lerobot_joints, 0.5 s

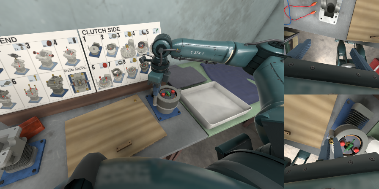R joints 91 55 -89 111 -89 92 -164, 428 -231 960, 0 0 -100, 65 -76 0, 11. L joints 129 78 -93 123 -62 114 -129, 299 330 1128, 0 0 -100, 0 -100 0, 110. Torso joints 378. Base. Camera 105 -30 1309, 66 -27 -70, -37 -93 0
{"right_j1.pos": 91.0, "right_j2.pos": 54.5, "right_j3.pos": -88.6, "right_j4.pos": 111.0, "right_j5.pos": -88.5, "right_j6.pos": 92.1, "right_j7.pos": -164.2, "right_grip.pos": 10, "left_j1.pos": 128.9, "left_j2.pos": 78.3, "left_j3.pos": -93.0, "left_j4.pos": 123.4, "left_j5.pos": -62.5, "left_j6.pos": 114.1, "left_j7.pos": -129.0, "left_grip.pos": 100, "t1.pos": 378.2, "forward.pos": 0.0, "left.pos": 0.0, "turn_left.pos": 0.0}

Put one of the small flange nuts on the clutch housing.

{"right_j1.pos": 89.7, "right_j2.pos": 54.8, "right_j3.pos": -89.0, "right_j4.pos": 111.3, "right_j5.pos": -89.7, "right_j6.pos": 90.4, "right_j7.pos": -163.7, "right_grip.pos": 0, "left_j1.pos": 128.9, "left_j2.pos": 78.3, "left_j3.pos": -93.0, "left_j4.pos": 123.4, "left_j5.pos": -62.5, "left_j6.pos": 114.1, "left_j7.pos": -129.0, "left_grip.pos": 100, "t1.pos": 378.3, "forward.pos": 0.0, "left.pos": 0.0, "turn_left.pos": 0.0}
